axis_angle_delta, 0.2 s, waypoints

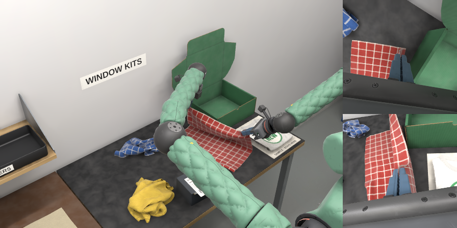R 648 -180 124, 76 20 -61, 26 -97 0, 2. L 952 -102 146, 20 6 -98, 26 -97 0, 1. Base. Camera -201 910 1223, 63 -50 -59, -63 -78 -2

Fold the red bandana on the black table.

right position: -0.5 1.5 -1.3; rotation: 0.15 0.84 0.52 0.1; gripper: 0.0
left position: -0.4 1.5 -1.7; rotation: -0.15 0.43 -0.89 0.1; gripper: 0.0
base: 0.0 0.0 0.0
